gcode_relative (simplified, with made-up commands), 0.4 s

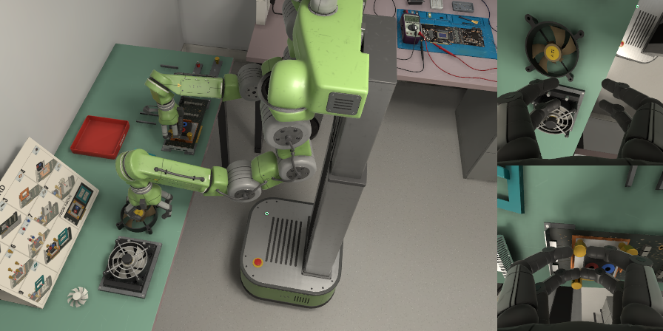R 500 -81 40, -7 -1 -100, 11 -99 0, 17, tips 19 -17 131, 18 16 130, -18 7 131, -18 -7 131. L 458 298 114, 0 0 -100, -97 -24 0, 61, tips 18 38 141, 18 -38 140, -18 -39 140, -18 39 140. Base. Camera 43 892 1295, 11 -57 -82, -98 -18 0

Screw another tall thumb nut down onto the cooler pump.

T1 G91 G1 X5.8 Y14.2 Z0.5 A0.2 B0.1 C-48.9 S0.0
T1 M100 (thumb) 0.0 4.0 -1.5
T1 M100 (index) 0.0 -6.6 -2.4
T1 M100 (middle) 0.0 -2.2 -2.8
T1 M100 (ring) 0.0 2.2 -2.8
T2 G91 G1 X-0.1 Y-0.3 Z0.1 A0.0 B0.0 C0.0 S61.2
